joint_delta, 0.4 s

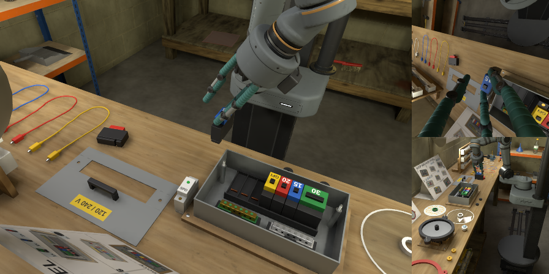R joints -1 -31 3 106 -61 110 -57, 450 2 1029, -2 -52 -86, -85 45 -26, 51. Torso joints 661. Camera 933 198 1401, -68 -32 -66, -45 89 3

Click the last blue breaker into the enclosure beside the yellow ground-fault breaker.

R416533634326477572486490
